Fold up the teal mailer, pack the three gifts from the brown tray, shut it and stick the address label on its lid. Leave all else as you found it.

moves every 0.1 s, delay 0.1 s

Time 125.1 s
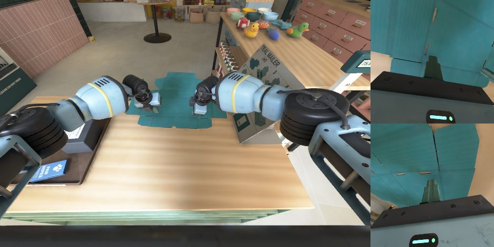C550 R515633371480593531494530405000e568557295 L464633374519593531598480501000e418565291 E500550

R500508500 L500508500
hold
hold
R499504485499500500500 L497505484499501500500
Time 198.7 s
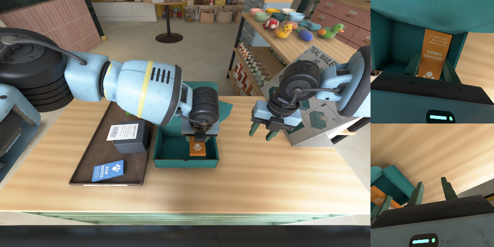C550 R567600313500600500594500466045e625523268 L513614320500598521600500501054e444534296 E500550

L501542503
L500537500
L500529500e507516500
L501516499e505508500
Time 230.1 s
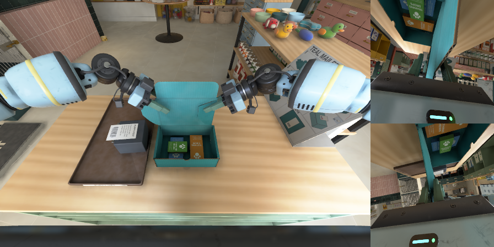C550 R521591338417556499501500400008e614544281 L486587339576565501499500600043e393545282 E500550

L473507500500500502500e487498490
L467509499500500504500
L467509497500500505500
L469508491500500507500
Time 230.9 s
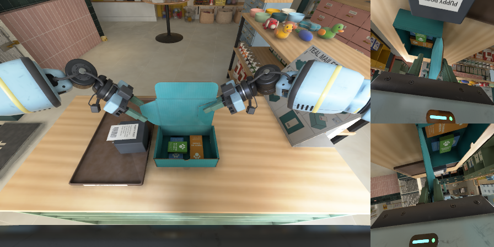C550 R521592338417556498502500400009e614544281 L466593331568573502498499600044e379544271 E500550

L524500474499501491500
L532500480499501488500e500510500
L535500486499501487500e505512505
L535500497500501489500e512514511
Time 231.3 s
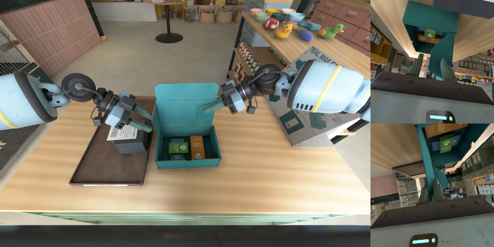C550 R522591338417556497503500400009e614544281 L474593323576565502498500600043e378546270 E500550

L532499509500501493500e518510517
L523499521500500496500
L514500526
L506500519
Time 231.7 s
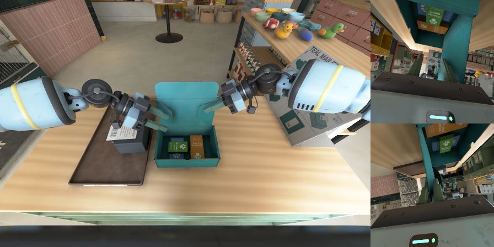C550 R522591338417556499502500400008e614544281 L486593326583556501498500600043e384550275 E500550

hold
hold
L499500498
L495500486
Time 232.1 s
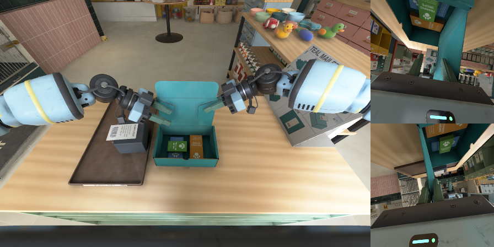C550 R522591338417556499501500400008e614544280 L488593330583556501498500600043e387551278 E500550

L488500475500500501500
L477500476500500504500
L469500485500500507500
L467500495500501510500
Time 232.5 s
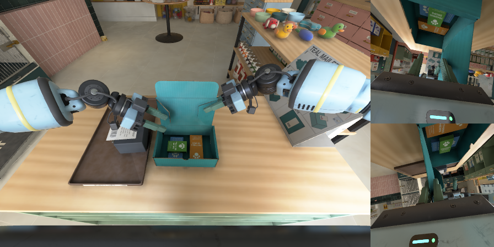C550 R522591338417556499501500400008e614544281 L483593322581558502498500600043e381549272 E500550

L470500501500501511500e493483493
L480500503500500509500e497487497
L490500502e499494499
hold
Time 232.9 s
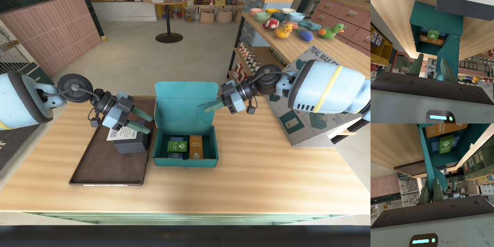C550 R521592338417556499501500400008e614544281 L471593321573569502499499600043e377544268 E500550

L499500500
hold
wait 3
L501500500
hold
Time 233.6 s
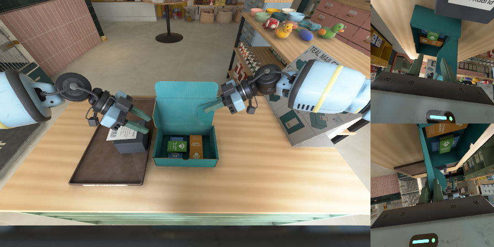C550 R521591338417556499501500400008e614544281 L470593321572569501499499600043e376543268 E500550

L501500500
hold
hold
L493483509500501503500
L487465518500502507500
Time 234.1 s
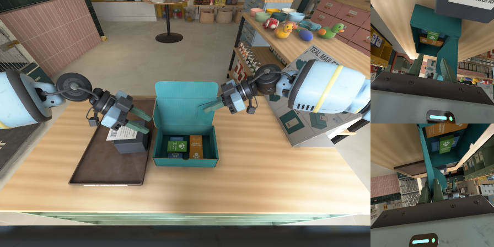C550 R521591338417556499501500400008e614544281 L470592322572570501499500600043e377542269 E500550

L489458521500502511500
L494462520500502515500
L499465518500501517500
L502469516500500517500
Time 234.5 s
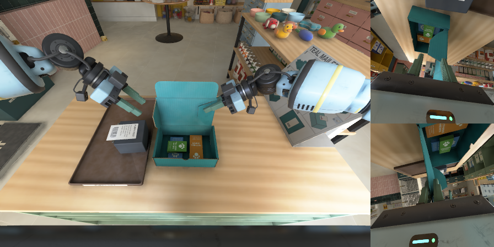C550 R521591338417556499501500400008e614544281 L466577329561579499502500600043e382534273 E500550

L504472516501500518500e532466517
L506474517501500518500
L512478519501499518500
L519484523501499517500
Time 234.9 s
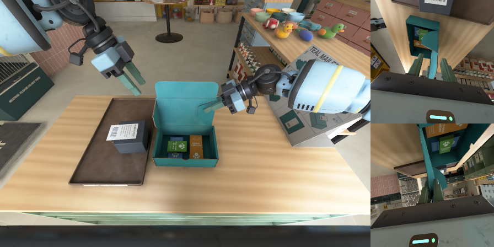C550 R521591338417556499501500400008e614544281 L468564336539592499503500600043e396520281 E500550

L527491527501500517500
L532498529501500516500
L534503527501500514500
L533505524501500513500
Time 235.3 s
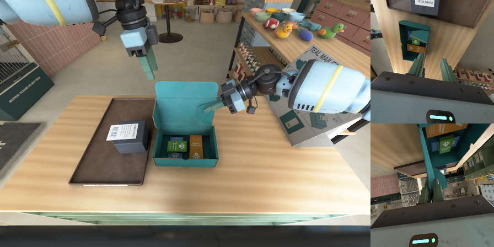C550 R521591338417556499501500400008e614544281 L479559347515599499502501600043e422513289 E500550

L533514516501500510500
L534526507501500506500
L524526494
L510513480
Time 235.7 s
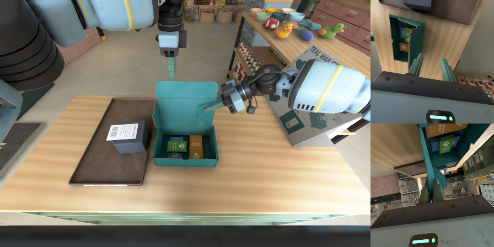C550 R521591338417556499501500400008e614544281 L495567353500600499502501600043e448518293 E500550

L500506473
L498508471e471488496
L499516474
L499524478499501500500
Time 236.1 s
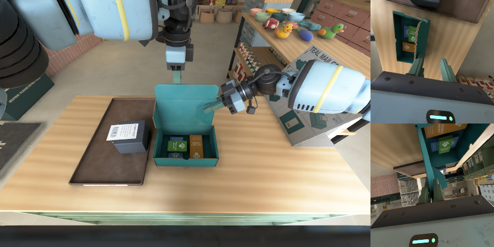C550 R521592338417556499502500400009e614544281 L496570343500600501502499600043e438514292 E500550

L499532484498501500500
L499535491496500500500
L499531497491500501500
L499527499486500501500
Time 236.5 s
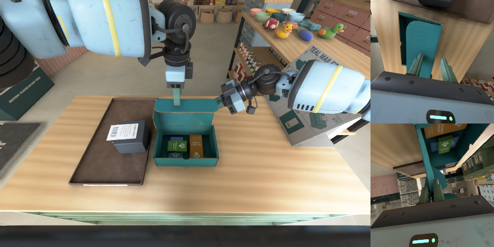C550 R521591338417556499502500400008e614544281 L495580337500600496502504600043e436519294 E500550

L500519500488500501500
L500513501494501500500
L500510501499501500500
L499508501501500500497
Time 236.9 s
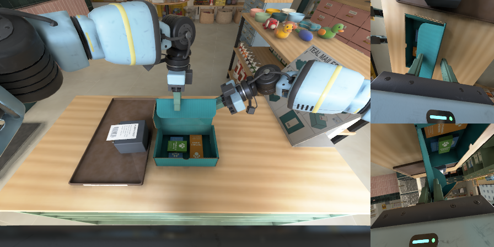C550 R521591338417555499502500400008e614544281 L495585337500598482502518598044e440524295 E500550

hold
hold
R500500501500501499540
R500500501500500499540
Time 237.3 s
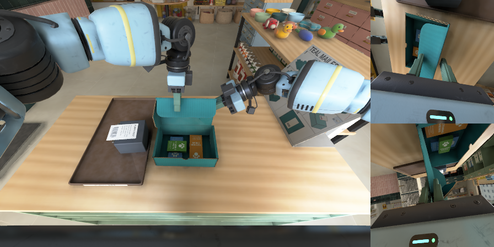C550 R521591338417555499502500400008e614544281 L495585337499598482502518598042e440524295 E500550

R500500501500500499540
R499499500500501499540
R500498499500501500532
hold
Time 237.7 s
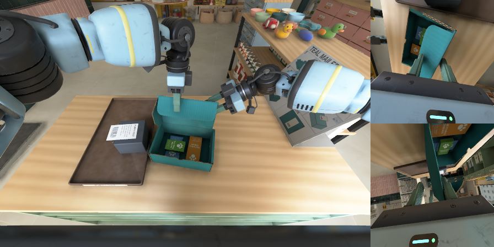C550 R521592338417556499501501400052e614544281 L495586337499598482503518598041e439524295 E500550

R500499501499500500500
R508499496
R521499489
R534498488
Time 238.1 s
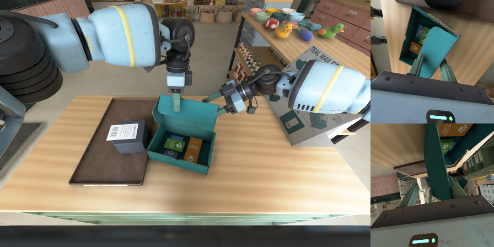C550 R524591337417556499501500400070e618544278 L495586337500598482503518598042e440524295 E500550

R540496493
R541495497
R542494497e518495482
R541494494
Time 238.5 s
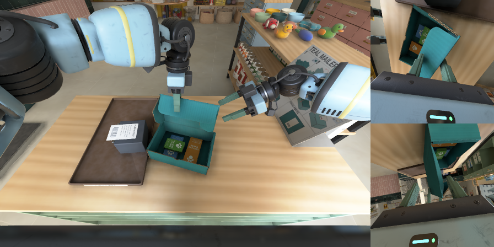C550 R541589334417556499501500400070e627543269 L495586337500598483503517598042e439524295 E500550

R540492490
R529494490 L500504497505500500500
R512497496 L500506490512500500500
L500508484516500499500
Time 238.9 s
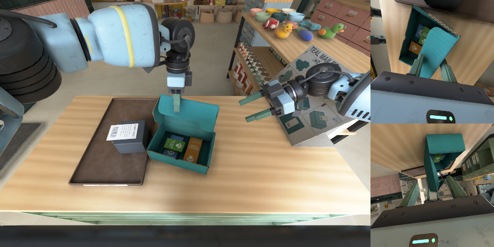C550 R555586330417555499501500400070e633542262 L495586336499599488502512599042e435522294 E500550

L499509482517500499500
R500501500 L500510483518500499500e483481492
L501511483518501499500e488482492
L501512483517501499500e493484493
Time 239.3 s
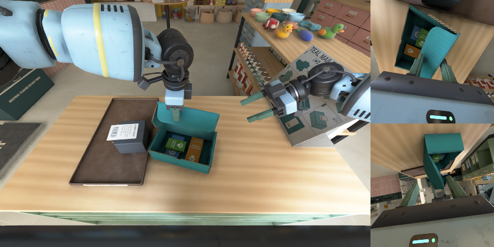C550 R555586330417556499501500400070e633542262 L495588329499599511502489599042e428515292 E500550

L501513484517500498500
L500513485517500498500
L500514485516500499500
L501514486516501499500
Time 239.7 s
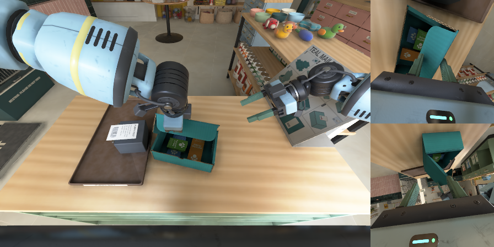C550 R555586330417556499501500400070e633542262 L495594321500592539502461592042e428509289 E500550

L501515487517501499500e515502503
L501516488517500499500e519505505
L501516489517500499500e524510506
L501516491517500499500
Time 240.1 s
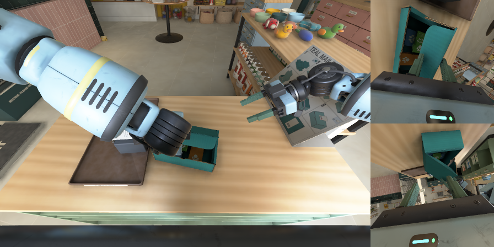C550 R555586330417556499501500400070e633542262 L495599316501581559502441581042e433510290 E500550

L501517492517500498500
L501518493517500498500
L501518494517500499500
L501513495508500500500
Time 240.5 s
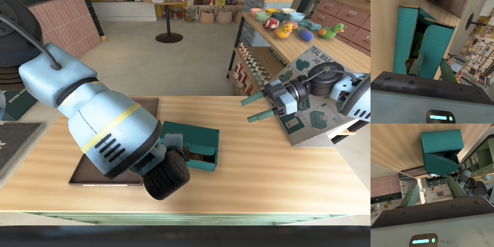C550 R555586330417556499501500400070e633542262 L495607312502560580501420560042e447522294 E500550

L500506497495500500500e497499500
L499501498486500501500e483485498
L498500498482500501500
L499499498482499501500
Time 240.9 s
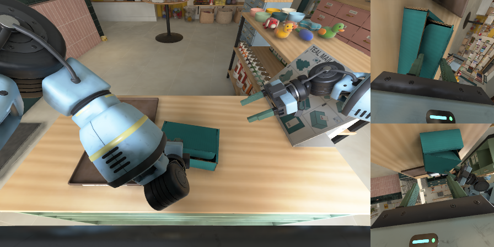C550 R555586330417556499501500400070e633542262 L495609311502565576502424565042e445520294 E500550

L499500497482499501500
L499500497482500501500
L499500497482500501500
L499501496482499501500
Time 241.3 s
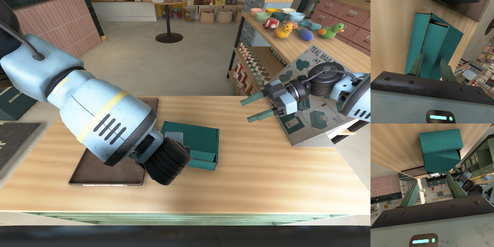C550 R555586330417556499501500400070e633542262 L494609309501585553503447584041e434515292 E500550

L499503496482499501500
L499504496482500501500e492499499
L499503496483500501500e494502500
L500505496483500501500
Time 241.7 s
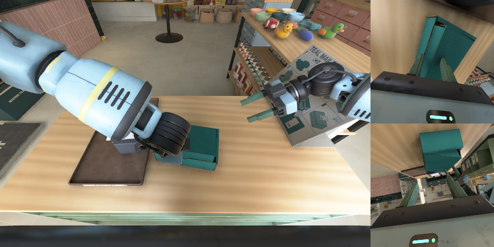C550 R555586330417556499501500400070e633542262 L494610307500595532502468595041e431515292 E500550

L500510495482500501500
L500514495484500500500
L500517495487500500500
L499515496492500500500
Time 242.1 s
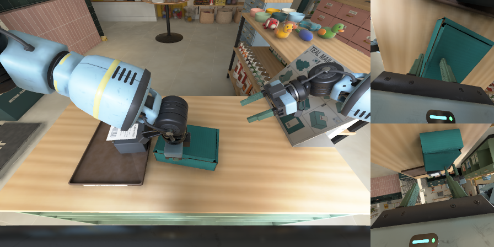C550 R555586330417556499501500400070e633542262 L495613305500600507503493600041e429520293 E500550

hold
hold
hold
R497502502499504496460 L494484501498497499494
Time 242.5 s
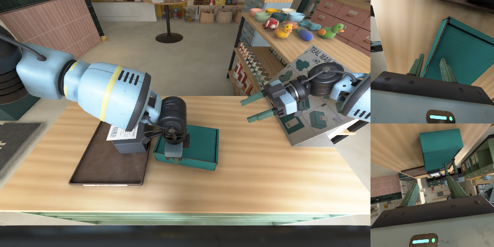C550 R555586330417556499501500400070e633542262 L494617305501600500503499600041e428524294 E500550

R494504502498507492460 L486467502495492497500
R491503502497508491460 L475469506492486492500
R491504502497509491474 L466484508489482489500
R492504503497509490500 L463492510487480487500e446512482
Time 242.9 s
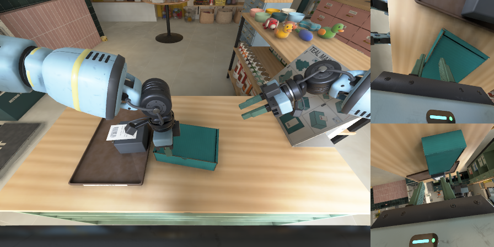C550 R552588331425565506489496401028e632538263 L485606307512599490485512598035e411523289 E500550

R492504503497509490500 L463495511487479487500
R492504502497509491500 L463496511488479487500
R493504501497508491500 L463498511488479487500
R493503502497508491500 L463497511488480487500
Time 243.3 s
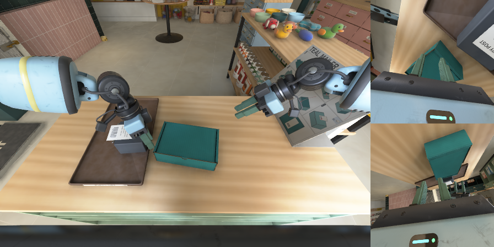C550 R549590332434575511477494403028e630533265 L470604311534592481463532587035e394528282 E500550

R493504502497509491500e488481509 L463498512487480487500
R493504501497509490500e485477510 L463498513487479487500
R493504501497508490500 L464497513487479488500
R493503502497508491500 L463496513488479488500
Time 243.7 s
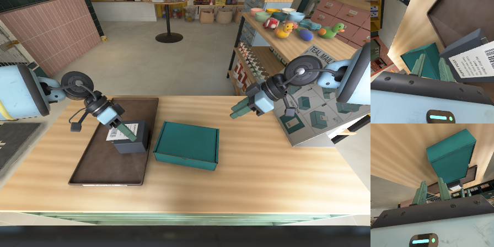C550 R546591332447584515464494407028e625525269 L454602316557579479447555564035e379536271 E500550

R493504501497509491500 L463498513488480487500e484511481
R493504501497509491500e482486511 L463498514487480487500
R492503501497509491500e484493511 L463497515487479487500
R493504501497508491500e482494512 L462497515487479487500
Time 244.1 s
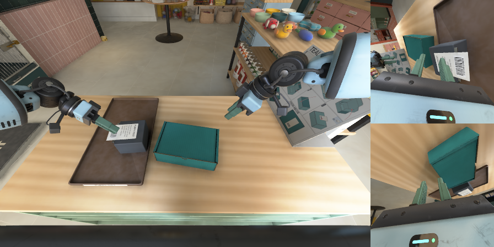C550 R543593333461590517451495413028e618518273 L437601322577562486445576535035e372542262 E500550

R493503501497508490500e481494512 L462497515488480487500
R494503501497508491500e481497512 L464497514489480488500
R494503501497507492500e483497510 L467498513489482489500
R496501501498505495500 L478498509493488493500
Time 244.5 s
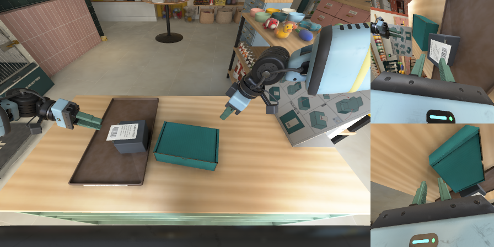C550 R540594333476596516440499420028e610516278 L421599328589545503455589505035e368546256 E500550

L490499505497495497500
R500501499500501499500
hold
L500500500500500500500
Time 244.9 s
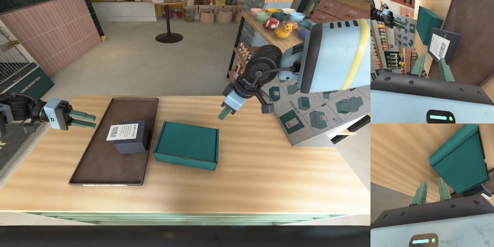C550 R539594334480597516437500422028e606515280 L416599330591541507459591497035e368548256 E500550

hold
L501503500500500499500
L504515498500499493500
L507528497501499487500
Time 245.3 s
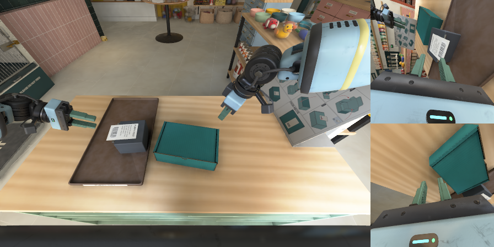C550 R539594334480597516438500422028e606515280 L416600330592539507461592497035e368548256 E500550

L513532497501499486500
L520527498501499488500
L523517500501500493500
L520508501
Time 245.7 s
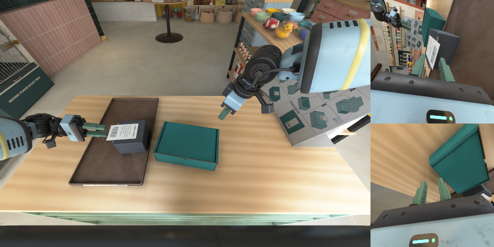C550 R539594333480597516438500422028e606515280 L423612329597522509478598498035e372559259 E500550

L511502501
L504501499
hold
hold
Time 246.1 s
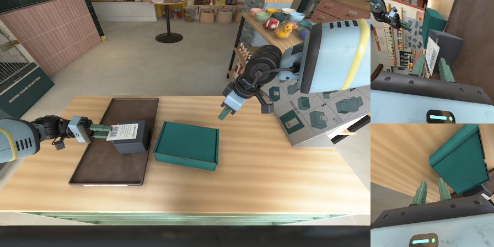C550 R539594334480597516438500422028e606515280 L427614330597521509479598499035e373561260 E500550

L500500501500500500465
hold
L500500500
hold
hold
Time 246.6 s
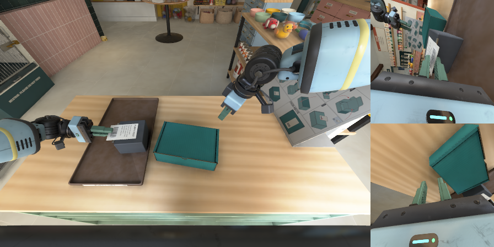C550 R539594333480597516438500422028e606515280 L427614330597521509479598499005e373561260 E500550

R500500501
hold
hold
hold
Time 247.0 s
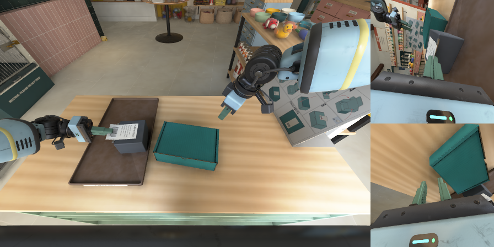C550 R539594334480597516438500422028e606515280 L427613330597520509480598498000e373561260 E500550

L485487499
L473471498500499501500
L478462498500496501500
L503466499500494500500e486479483
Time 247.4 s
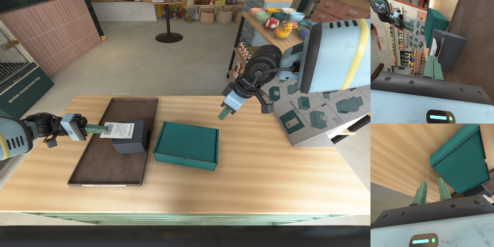C550 R539594334480597516438500422028e606515280 L421607329597521510479598498000e370558257 E500550

L528478503500491500500
L544492505501489500500
L550499505501488500500
L551500505500487500500
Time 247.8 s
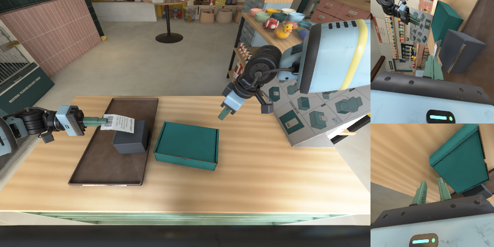C550 R539595334480597516438500422028e606515280 L433598331595521524479598495000e366553251 E500550

L551500504500487500500
L551499505501487499500
L551500505501487499500
L550500505500487500500
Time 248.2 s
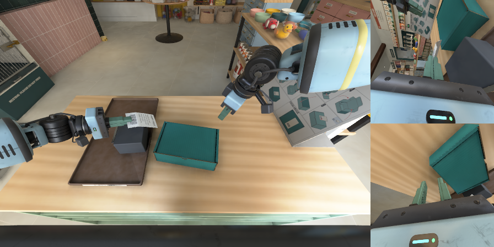C550 R539595334480597516438500422028e606515280 L456598333589521541481598492000e368558253 E500550

L551499505500487500500
L551499505501487499500
L550500505501487499500
L549499506500487500500e536552512
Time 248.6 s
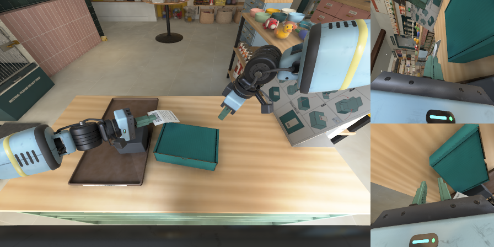C550 R539595334480597516438500422028e606515280 L475598335581521555483598488000e374568258 E500550

L549498506500487500500e543551512
L548499506500487499500e549548512
L547499505501487499500e553542512
L542500505501488499500e551534510
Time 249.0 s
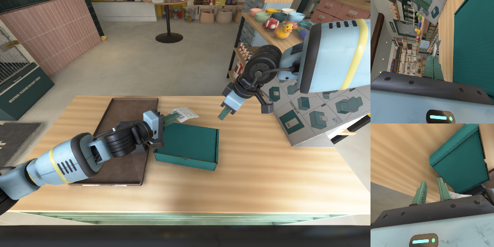C550 R539594334480597516438500422028e606515280 L499598337568521570485598485000e396592264 E500550

L528499503500492499500e536521505
L513500501500496500500e518510501
Le506503500
L501501500
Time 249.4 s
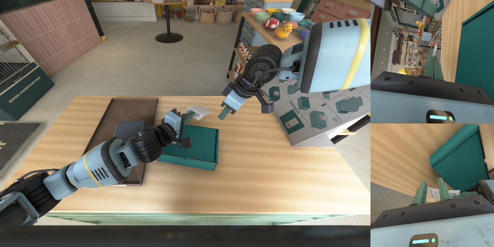C550 R539594334480597516438500422028e606515280 L509598338561521577487598484000e406598266 E500550

hold
hold
hold
B499497503
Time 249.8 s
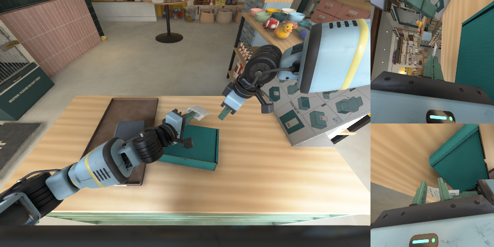C550 R539594334480597516438500422028e606515280 L509598338561521577487598484000e407598266 E500550

B497493509
B494487515
B492482521
B491478527
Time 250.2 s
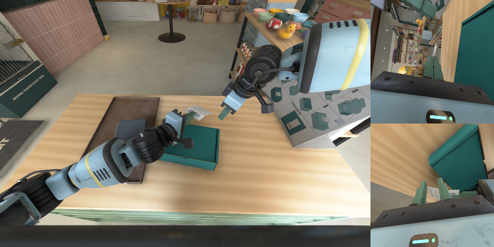C550 R539594334480597516438500422028e607515280 L509599338561521576487598484000e407598266 E500550

B489474532
B488470536
B487468540
B486465543
